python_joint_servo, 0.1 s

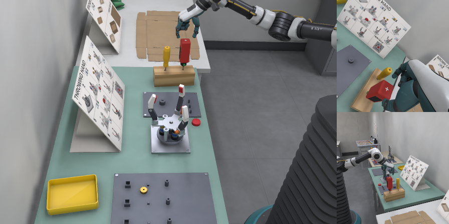R joints 34 63 70 62 -76 -13, 473 -652 252, 0 0 -100, 100 -9 0, 36, tips 15 12 124, 15 82 125, 6 44 75, -10 40 66, -22 39 60. Torso joints 398. Base. Camera 916 667 1013, -21 -72 -66, -97 23 6
arm.servo_j([0.591, 1.096, 1.220, 1.088, -1.332, -0.232])
arm.gripper.move(0.036)
arm.move_thumb(0.015, 0.012, 0.124)
arm.move_index(0.015, 0.082, 0.125)
arm.move_middle(0.006, 0.044, 0.075)
arm.move_ring(-0.010, 0.040, 0.066)
arm.move_little(-0.022, 0.039, 0.060)
torso.move(0.398)
base.move(0.000, 0.000, 0.000)

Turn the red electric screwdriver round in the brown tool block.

arm.servo_j([0.575, 1.087, 1.214, 1.080, -1.316, -0.237])
arm.move_thumb(0.016, 0.012, 0.124)
arm.move_middle(0.006, 0.044, 0.074)
arm.move_little(-0.021, 0.039, 0.060)
